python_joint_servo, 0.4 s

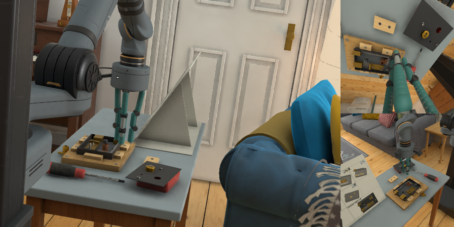R joints 39 -30 35 102 -13 51 7, 551 -159 88, -1 0 -100, -50 -87 0, 27. Torso joints 677. Camera -883 -416 529, 97 9 -24, 13 -98 12
arm.servo_j([0.681, -0.517, 0.609, 1.784, -0.231, 0.886, 0.123])
arm.gripper.move(0.027)
torso.move(0.677)

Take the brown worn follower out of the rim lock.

arm.servo_j([0.598, -0.546, 0.692, 1.621, -0.260, 0.981, -0.259])
